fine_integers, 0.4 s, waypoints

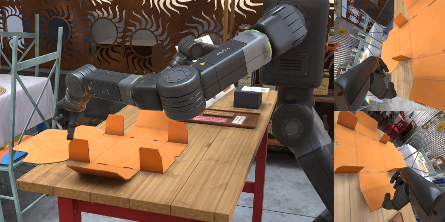R 440 -132 113, 11 -8 -99, 69 72 2, 19, tips 16 22 107, 17 69 108, 7 43 74, -10 40 66, -21 39 60. L 580 305 118, 27 15 -95, -52 86 -2, 19, tips 16 -22 107, 17 -69 108, 7 -44 74, -10 -40 66, -21 -40 59. Base. Camera -69 1402 574, 29 -91 -29, -95 -31 0
43982,-13167,11300,11183,27965,-499,1887,1634,2233,10663,1691,6920,10793,657,4321,7435,-971,4002,6590,-2107,3884,5976,58029,30506,11774,-7639,27251,1003,1944,1635,-2207,10661,1692,-6924,10780,654,-4377,7387,-964,-4002,6608,-2139,-3953,5905,0,0,0

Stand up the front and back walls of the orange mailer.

39618,-3949,10948,9093,27463,-987,1015,1733,2758,10663,1812,6088,10797,659,4313,7436,-977,3999,6588,-2126,3932,5939,64471,24435,10337,-4382,25729,1107,1064,1715,-2747,10653,1764,-6094,10772,655,-4378,7398,-967,-3996,6609,-2123,-3954,5910,6,-14,-3
